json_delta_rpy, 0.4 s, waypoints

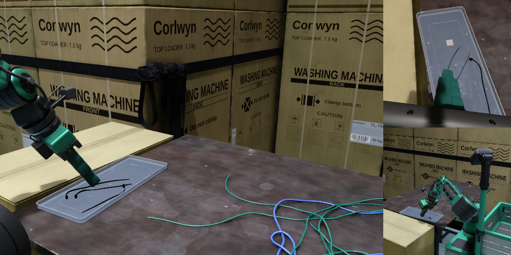R 607 106 18, 51 -14 -85, -27 -96 0, 0. Camera 101 -509 383, 79 53 -29, 56 -83 1

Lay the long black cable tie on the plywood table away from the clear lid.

{"arm": {"position": {"x": 0.0, "y": 0.0, "z": 14.0}, "grip": 0.01}}
